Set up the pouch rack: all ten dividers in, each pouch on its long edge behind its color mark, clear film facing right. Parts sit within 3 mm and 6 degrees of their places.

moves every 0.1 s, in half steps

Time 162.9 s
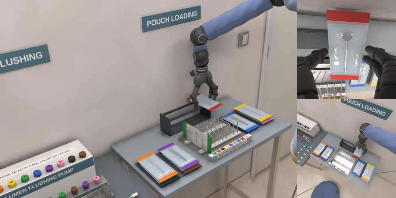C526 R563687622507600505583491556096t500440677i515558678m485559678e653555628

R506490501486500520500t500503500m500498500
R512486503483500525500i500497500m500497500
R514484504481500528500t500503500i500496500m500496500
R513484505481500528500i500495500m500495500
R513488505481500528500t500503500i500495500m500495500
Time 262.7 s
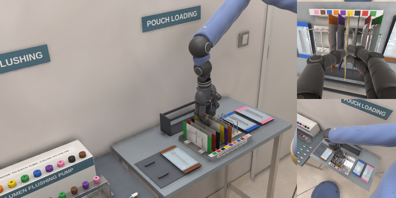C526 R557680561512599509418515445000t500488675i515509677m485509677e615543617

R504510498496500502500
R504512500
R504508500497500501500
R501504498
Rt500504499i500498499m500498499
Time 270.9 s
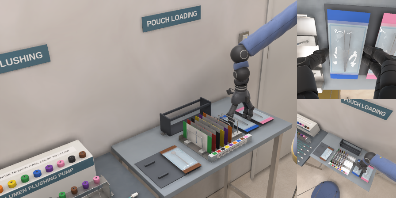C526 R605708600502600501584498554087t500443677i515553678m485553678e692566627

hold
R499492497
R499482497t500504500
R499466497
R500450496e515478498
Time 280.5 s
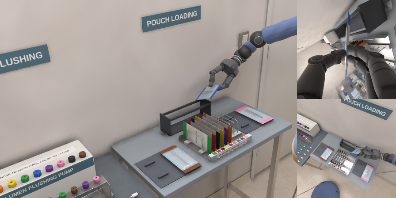C526 R574663617429551452567570475000t500489676i515510678m485510678e730572614

R501450447469536442500
R499454443470542440500
R499460439470546440500
R498466436474550443500
R497472435475552444500
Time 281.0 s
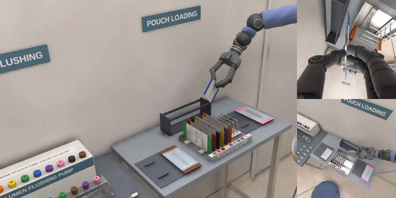C526 R574654603443573463570520432000t500489676i515510678m485510678e730566615

R496476437477556445500
R495482441480558448500
R495488441482558452500e438488526
R496492444485560454500
R495496446489562456500
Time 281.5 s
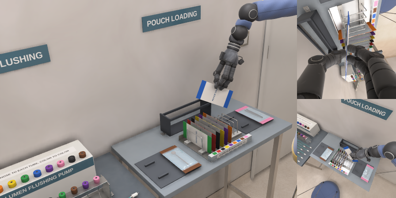C526 R574651589461589475525484404000t500489676i515510678m485510678e716563620

R493502449492564458500
R494506452494564459500
R493508456496566463500e401484522
R493512461500566465500
R493516465502564469500
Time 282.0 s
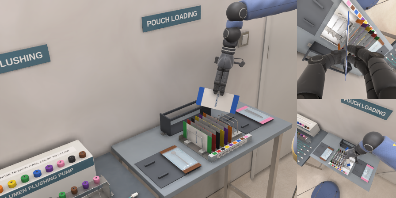C526 R573654579481597488461482410000t500489676i515510678m485510678e691560627

R495520469503560472500
R495518476505556475500
R497518482506552478500
R496518486508548482500
R496518491509540485500
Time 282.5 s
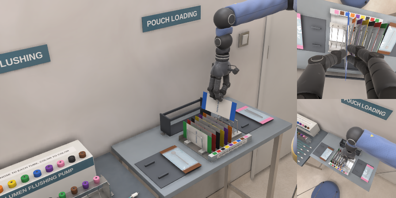C526 R572660575497600498422496438000t500489676i515510678m485510678e668561629

R497510493506524490500
R500502496502510497500
hold
hold
hold
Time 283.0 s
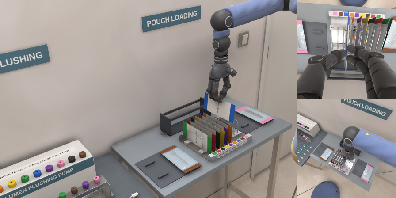C526 R572661575499600500417499444000t500489676i515510678m485510678e663561629

hold
hold
R499510486506502490500
R500524477513504482500e400432487
R495540476513504482500e395426484
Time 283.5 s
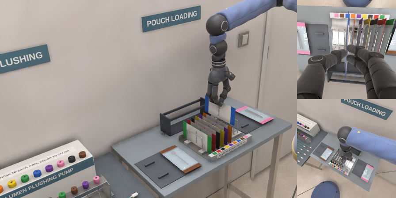C526 R572665572507600505417509446000t500489676i515510678m485510678e652555628

R498548485509502489500e429450486
R507554492e462476489
R509548501e481482493
R508540502e489486496
R504530500e492496498
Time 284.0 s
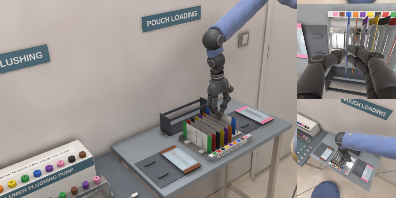C526 R573678572511599507417513446000t500489676i515510678m485510678e639546625

R502516497e500506500
Re506508501
hold
hold
hold
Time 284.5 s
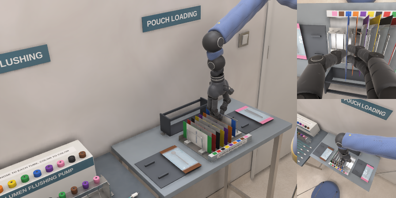C526 R573680572511599507417513446000t500489676i515510678m485510678e639546625

hold
R501504498
R503510499
R504514500
R504512500
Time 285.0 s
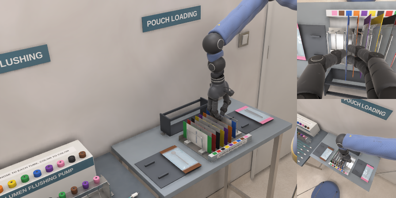C526 R573682572511599507417513446000t500489676i515510678m485510678e639548625

R504506500
Rt500503499i500496499
Rt500501500i500499500m500499500
Rt500499500i500501500m500501500
Rt500498500i500502500m500502500
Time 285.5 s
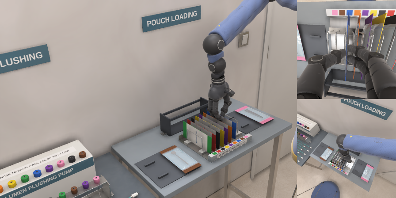C526 R574683573511599507417513446001t500488677i515511678m485511678e640549625

R499498497
hold
Ri500501500
Rt500499500i500501500
hold
Ri500501500
hold
R500496496
R500490496
